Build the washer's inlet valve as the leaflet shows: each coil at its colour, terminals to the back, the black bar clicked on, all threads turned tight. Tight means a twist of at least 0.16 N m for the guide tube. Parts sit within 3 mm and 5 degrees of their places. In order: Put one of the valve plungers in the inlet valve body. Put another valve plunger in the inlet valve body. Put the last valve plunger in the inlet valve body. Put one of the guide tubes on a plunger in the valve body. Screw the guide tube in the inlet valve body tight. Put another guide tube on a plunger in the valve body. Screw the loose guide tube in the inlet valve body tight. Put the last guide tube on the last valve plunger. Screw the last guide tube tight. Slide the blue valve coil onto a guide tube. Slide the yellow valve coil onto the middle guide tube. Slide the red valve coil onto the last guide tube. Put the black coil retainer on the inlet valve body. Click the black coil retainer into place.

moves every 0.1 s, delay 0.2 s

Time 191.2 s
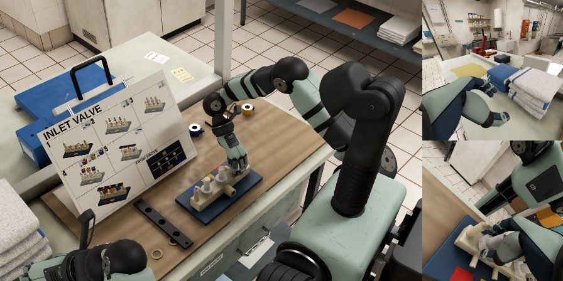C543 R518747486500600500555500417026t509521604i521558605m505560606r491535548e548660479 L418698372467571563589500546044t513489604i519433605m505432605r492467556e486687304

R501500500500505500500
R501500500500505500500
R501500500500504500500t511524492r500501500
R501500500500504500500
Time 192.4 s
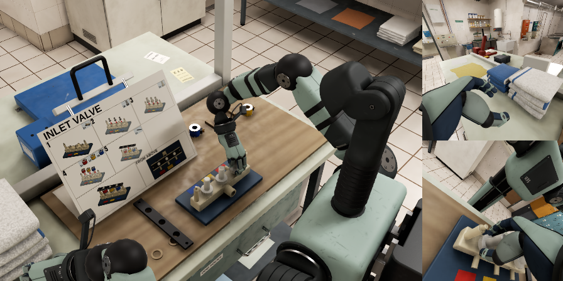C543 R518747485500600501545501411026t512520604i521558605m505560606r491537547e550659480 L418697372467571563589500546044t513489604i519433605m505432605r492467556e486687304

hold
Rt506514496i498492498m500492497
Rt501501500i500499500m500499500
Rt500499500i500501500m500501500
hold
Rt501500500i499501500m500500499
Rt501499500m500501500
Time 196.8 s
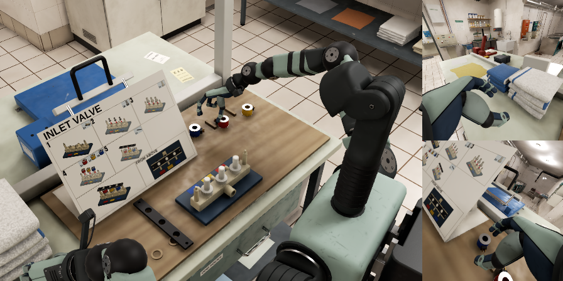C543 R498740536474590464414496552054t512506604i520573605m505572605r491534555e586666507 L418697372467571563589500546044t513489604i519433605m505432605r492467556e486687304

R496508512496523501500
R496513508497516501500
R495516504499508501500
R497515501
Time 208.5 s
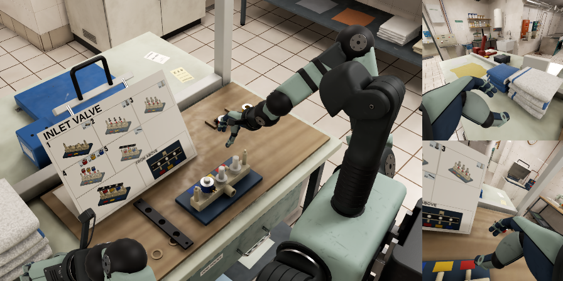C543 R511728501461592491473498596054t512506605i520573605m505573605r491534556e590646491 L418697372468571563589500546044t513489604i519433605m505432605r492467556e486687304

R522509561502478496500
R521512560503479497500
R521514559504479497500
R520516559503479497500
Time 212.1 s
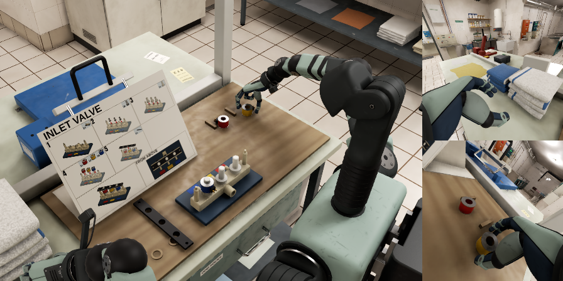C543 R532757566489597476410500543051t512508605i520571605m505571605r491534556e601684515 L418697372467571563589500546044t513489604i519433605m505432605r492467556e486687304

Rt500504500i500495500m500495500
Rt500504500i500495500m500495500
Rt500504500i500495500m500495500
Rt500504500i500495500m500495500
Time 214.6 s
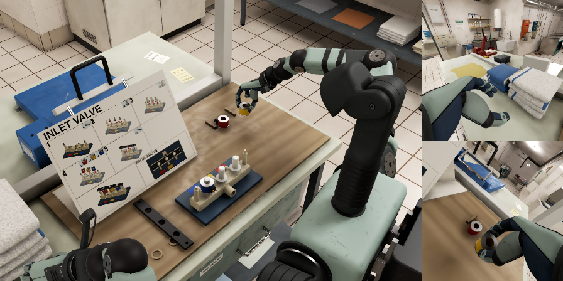C543 R526739542481597482431500572028t513518604i520559606m506559605r491536547e614671508 L419697372467571563589500546044t513489604i519433605m505432605r492467556e486687304

R484481438499526500500
R484482437499526500500
R484484437499527500500
R484485436499527501500
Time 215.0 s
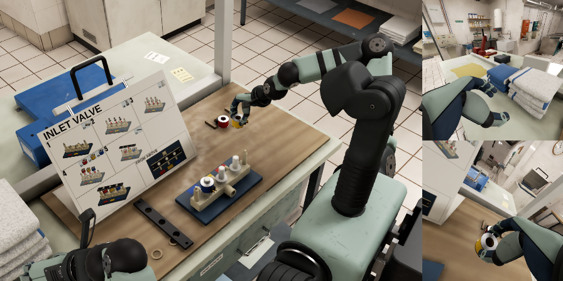C543 R519731516476597491463500593028t513518604i520559606m506559605r491536547e599652498 L418697372467571563589500546044t513489604i519433605m505432605r492467556e486687304

R484487437499527501500e438473444
R485488440499526500500e445484443
R487490444499525500500e454492445
R490493455499521500500e466497452
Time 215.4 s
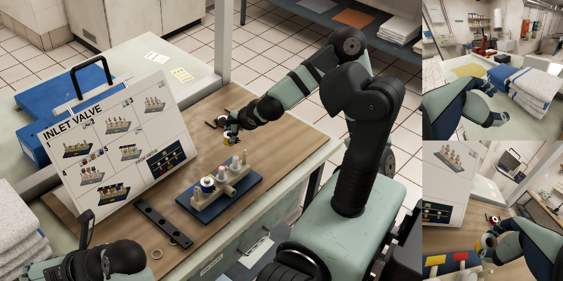C543 R512725490474597502502499600028t513518604i520558606m506559605r491536547e573639474 L418698372467571563589500546044t513489604i519433605m505432605r492467556e486687304

R492497467499516500500e477498458
R495505480499509500500e484501473
R499512490
R501512497499501501500
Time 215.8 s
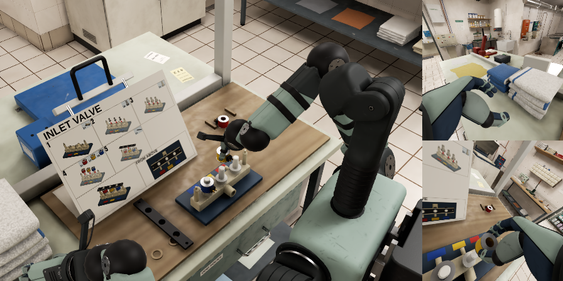C543 R508723476475597508526499597028t513518604i520559606m506559605r491536547e564638459 L418698372467571563589500546044t513489604i519433605m505432605r492467556e486686304

R501510500
R501506501
hold
hold
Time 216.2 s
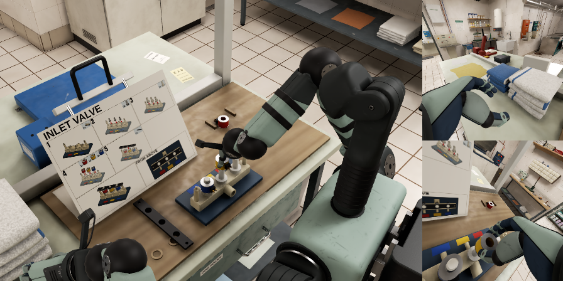C543 R508729474475597507527500596028t513518604i520559606m506559605r491536547e559640457 L418698372467571563589500546044t513489604i519433605m505432605r492467556e486686304

R502500500
hold
hold
hold
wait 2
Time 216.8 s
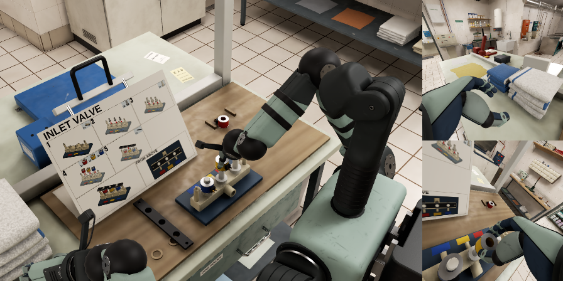C543 R508729474475597507527500596028t513518604i520559606m506559605r491536547e559640457 L418698372467571563589500546044t513489604i519433605m505432605r492467556e486687304

hold
R502499501
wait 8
R501505501500500499500
R501511501500500498500
R501514501
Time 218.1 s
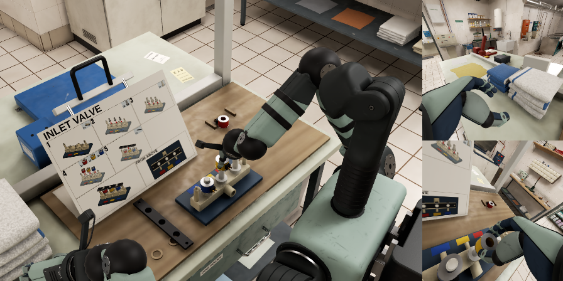C543 R508729474475597507527500596028t513518604i520559606m506559605r491536547e559640457 L418698372467571563589500546044t513489604i519433605m505432605r492467556e486687304

R501515501
R502515500
R502514500
R502512500
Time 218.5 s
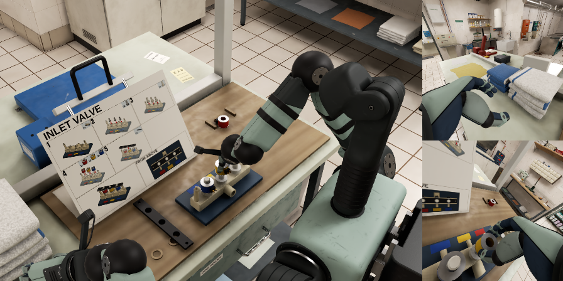C543 R508735475477597507527499596028t513518604i520559606m506559605r491536547e555643457 L418698372467571563589500546044t513489604i519433605m505432605r492467556e486687304

R501510500
R501506500
R501502500
hold
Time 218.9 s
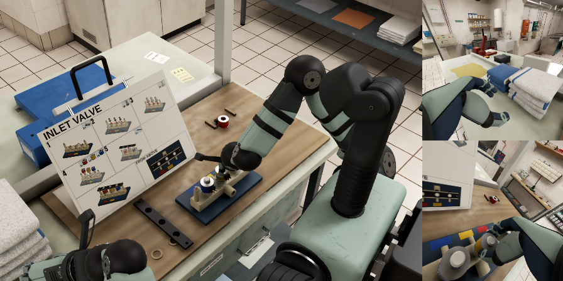C543 R508740475477597507527499596028t513518604i520559606m506559605r491536547e552646458 L418698372467571563589500546044t513489604i519433605m505432605r492467556e486687304

R502500500
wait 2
Rt500507499i499496499m500496499
Rt499500500i500499500m500499500
Rt500499500i500501500m500501500
hold
Rt500499500i500501500m500501500
Ri500501500m500502500
Rt500495500i500506500m500505500
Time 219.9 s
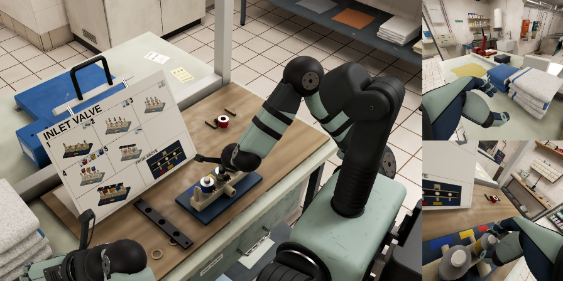C543 R508741475477597507527499596033t513515605i521561606m506561605r491536547e551646458 L418698372467571563589500546044t513489604i519433605m505432605r492467556e486687304

Rt500493500i499511500m500508500r500499504
Rt500495500i499508500
Rr500500505
Rr500499505
Ri500499500
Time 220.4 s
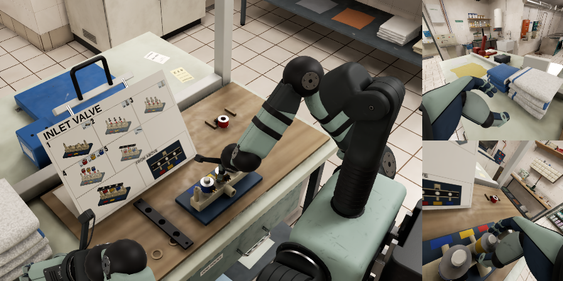C543 R508741475477597507527499596047t513510605i520570606m506569605r491535550e551646458 L418698372467571563589500546044t513489604i519433605m505432605r492467556e486687304

R502493501
R503480501r500500501
R504473507500501499500t500497500i500503500m500503500
R504475517500503498500
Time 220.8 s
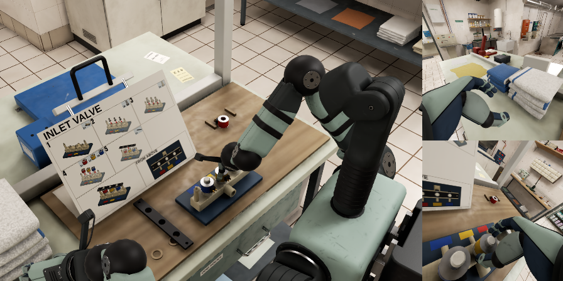C543 R508737475477597507527499596047t513509605i520569606m506569605r491534555e554644457 L418698372468571563589500546044t513489604i519433605m505432605r492467556e486687304

R503481533499507497500
R502486551498510496500
R502492563497512495500
R502497567497513495500
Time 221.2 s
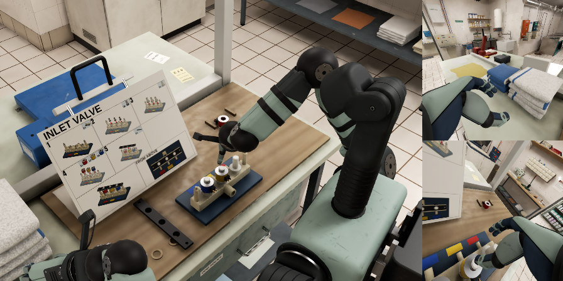C543 R509729485481598508534499594052t512507605i520572606m506572605r491534555e558642460 L418697372467571563589500546044t513489604i519433605m505432605r492467556e486687304

R503503566498513495500e483519516
R503508566498513495500e477524514
R503514564497512495500e473533517
R503521563497512496500
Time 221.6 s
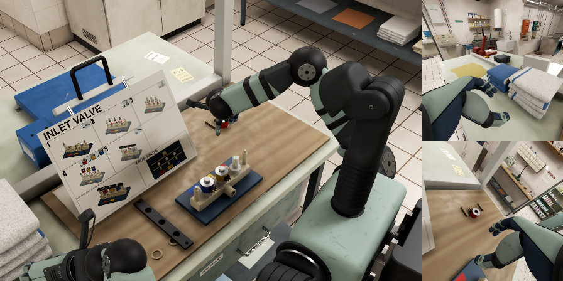C543 R509729514490599506552500585053t512507605i520572606m506572605r491534555e555647468 L418698372467571563589500546044t513489604i519433605m505432605r492467556e486687304

R503525559497511496500
R503524554497510497500
R502523541498508498500
R501524524500505499500
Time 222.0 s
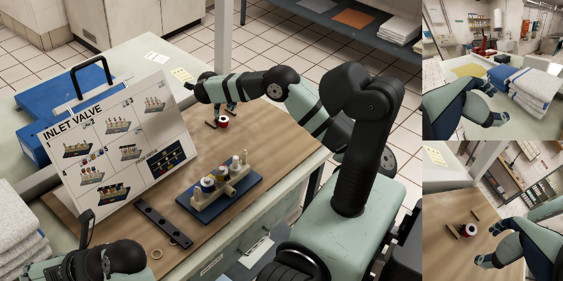C543 R511740543499600500568501574053t512507605i520572606m506572605r491534555e540672479 L418698372467571563589500546044t513489604i519433605m505432605r492467556e486687304

R501521511
R502515504
R503509501
R502505500500500500500
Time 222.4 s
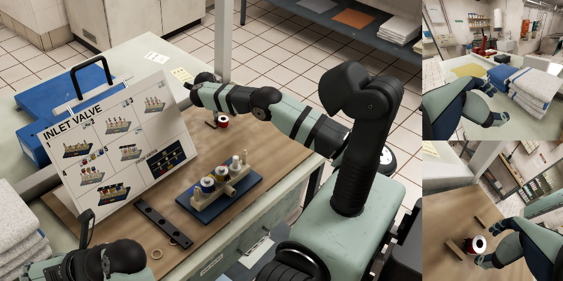C543 R510749550500600500571500571053t512507605i520572606m506572605r491534555e537685482 L418698372467571563589500546044t513489604i519433605m505432605r492467556e486687304

hold
R501501500
hold
hold
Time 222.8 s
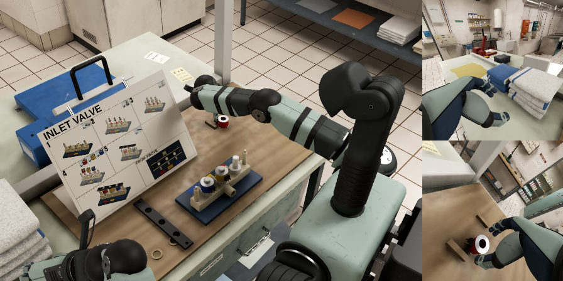C543 R510750550500600500571500571053t512507605i520572606m506572605r491534555e536687482 L418698372467571563589500546044t513489604i519433605m505432605r492467556e486687304

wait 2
R503507500
R503513501
R503513501
R502509500
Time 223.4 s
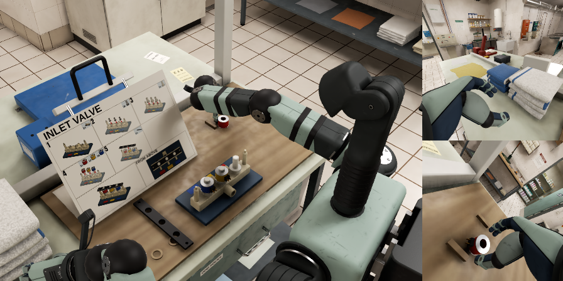C543 R510752550500600500571500571053t512507605i520572606m506572605r491534555e536688483 L418698372467571563589500546044t513489604i519433605m505432605r492467556e486687304

R502505499
hold
R502500500
R502500500t500502500m500498500
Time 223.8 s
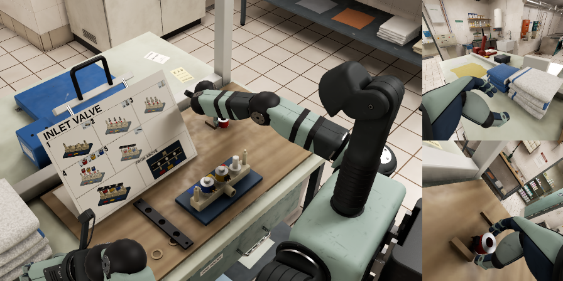C543 R510756551500600500571500571053t512507605i520572606m506572605r491534555e536689483 L418698372467571563589500546044t513489604i519433605m505432605r492467556e486687304

Rt500505500i500497500m500495500
hold
Rt500505500i500497500m500495500
Rt500504500i500496500m500495500
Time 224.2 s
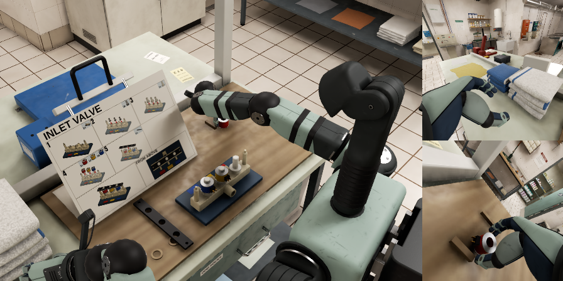C543 R510756551500600500571500571050t513508605i520571606m506570605r491534555e536690483 L418698372467571563589500546044t513489604i519433605m505432605r492467556e486687304

Rt500504500i500496500m500495500
Rt500504500i500495500m500495500
Rt500504500i500495500m500495500
Rt500504500i500494500m500495500
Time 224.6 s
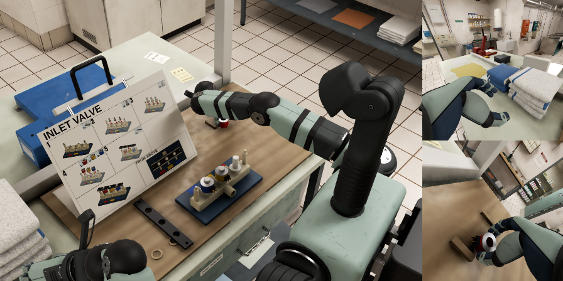C543 R510756551500600500571500571038t513514605i520566606m506563605r491534555e536690483 L418698372467571563589500546044t513489604i519433605m505432605r492467556e486687304

Rt500499500i500494500m499500500
Ri500493500
Rt500501500i500498500m500499500
Rt501508499i500497499m500496499
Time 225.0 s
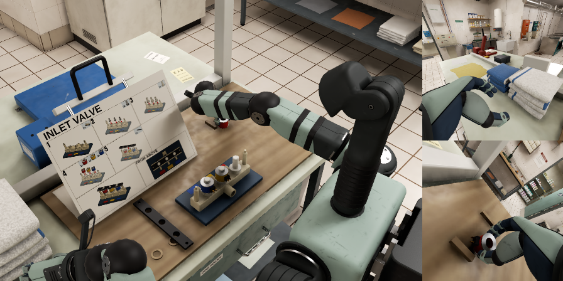C543 R510756551500600500571500571032t513515605i520560606m505561606r491534555e536690483 L418698372467571563589500546044t513489604i519433605m505432605r492467556e486687304

Rt501515497i500496498m500493498r500500498
Rt501517497i499493498m500493498
Rr500500497
Rt501510498i499494499m500495499
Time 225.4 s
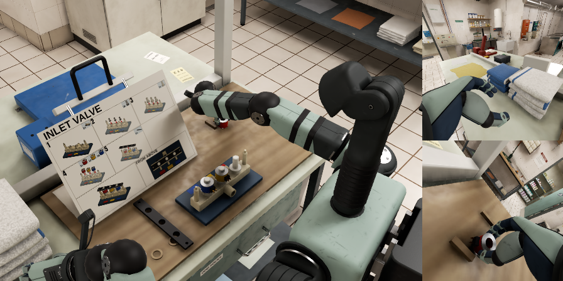C543 R510756551500600500571500571029t513517604i520559605m505559605r491534554e536690483 L418698372467571563589500546044t513489604i519433605m505432605r492467556e486687304

Rr500500498
Rr500500498
R502498499r500500498
R502487498
R503476497500499501500r500501498
R504474493500492500500
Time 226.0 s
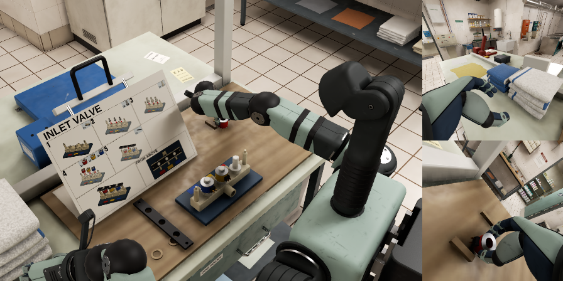C543 R510756551500600500571500571029t513517604i520559606m505559605r491534550e536690483 L418698372467571563589500546044t513489604i519433605m505432605r492467556e486687304

R505478487500483500500
R505481480500475500500t501513498m500494498r500501498
R504484475500471500500t502514497i499493498
R504486472500469500500t502515497i499492498m500493498r500501499
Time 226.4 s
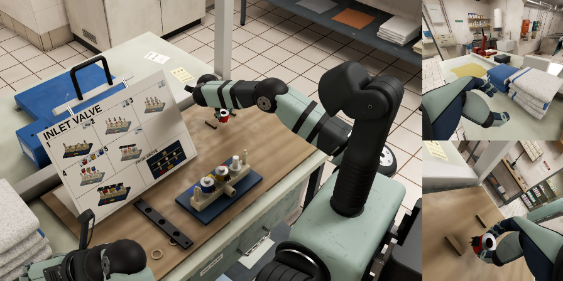C543 R511745546500600500557500582029t513517604i520559606m505559605r491535548e545668482 L418698372468571563589500546044t513489604i519433605m505432605r492467556e486687304

R505486472500468500500
R505486473499468500500
R505487473499469500500
R505487473500469500500
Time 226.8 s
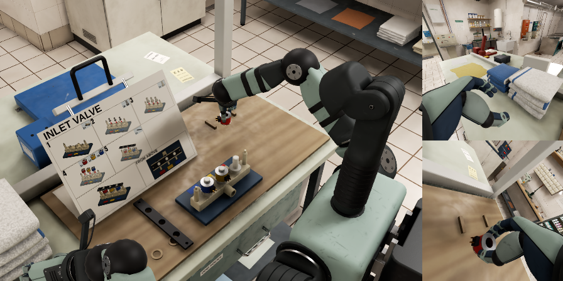C543 R512740536500600501520499598029t513517604i520559605m505559605r491536547e556654481 L418697372467571563589500546044t513489604i519433605m505432605r492467556e486687304

R505487474500469500500
R505488474499469500500
R505489474499469500500
R505489474500469500500
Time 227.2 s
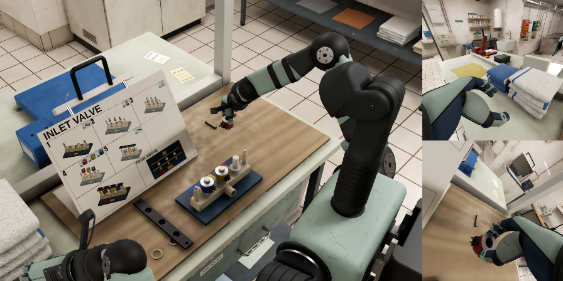C543 R514734523500600500467500594029t513517604i520559605m505559605r491536547e575641480 L418698372468571563589500546044t513489604i519433605m505432605r492467556e486687304

R505489474500469500500
R505490474500469500500
R505491474500469500500
R504491474500468500500
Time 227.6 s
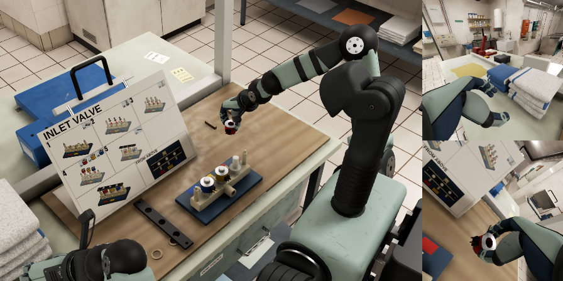C543 R515730513500600500432500573029t513517604i520559605m505559605r491536547e587639481 L418697372468571563589500546044t513489604i519433605m505432605r492467556e486687304

R504491475500469500500
R505492474500469500500
R505492474499469500500
R504492475499469500500
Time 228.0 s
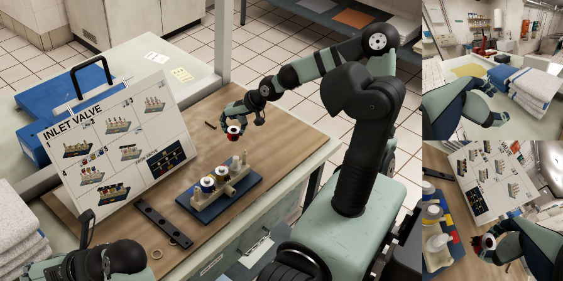C543 R517726500500600500404500528029t513517604i520559605m505559605r491536547e602641484 L418697372467571563589500546044t513489604i519433605m505432605r492467556e486687304

R504493477500471500500
R504496481500476500500e503506507
R503499487500482500500e499506507
R502506492500489500500e495504506
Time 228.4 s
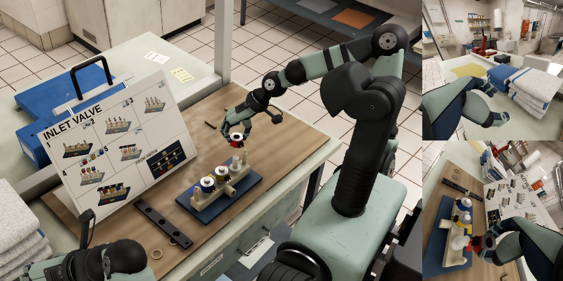C543 R518723490500600500401500488029t513517604i520559605m505559605r491536547e605642486 L418697372467571563589500546044t513489604i519433605m505432605r492467556e486687304

R502512494e493503506
R502512497500499500500e494504505
R501509499
R502506500
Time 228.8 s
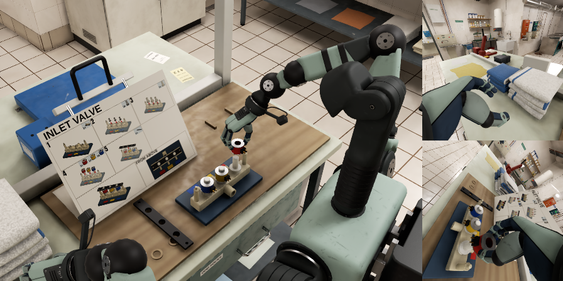C543 R519726485500600500405500470029t513517604i520559605m505559605r491536547e604644489 L418697372467571563589500546044t513489604i519433605m505432605r492467556e486687304

R502503500
hold
hold
hold
